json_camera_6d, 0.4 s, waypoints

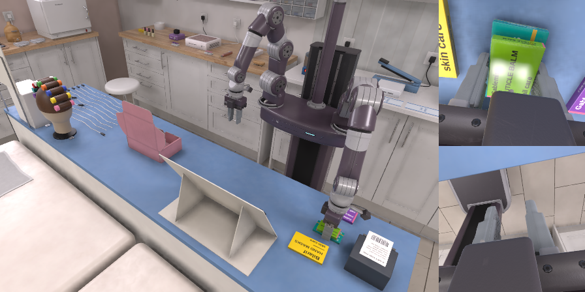R 73 -128 1382, -1 82 58, -78 -36 50, 34. L 402 311 1054, -2 82 57, 61 -44 66, 54. Base. Camera 860, 2 -82 -57
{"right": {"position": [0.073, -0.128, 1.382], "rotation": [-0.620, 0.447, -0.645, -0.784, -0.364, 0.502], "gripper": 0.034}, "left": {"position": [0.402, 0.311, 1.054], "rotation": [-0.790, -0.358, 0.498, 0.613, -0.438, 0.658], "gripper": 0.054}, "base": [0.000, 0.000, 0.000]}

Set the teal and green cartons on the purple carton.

{"right": {"position": [0.073, -0.128, 1.383], "rotation": [-0.620, 0.447, -0.644, -0.784, -0.364, 0.502], "gripper": 0.034}, "left": {"position": [0.440, 0.271, 1.057], "rotation": [-0.785, -0.362, 0.503, 0.619, -0.428, 0.658], "gripper": 0.046}, "base": [0.000, 0.000, 0.000]}
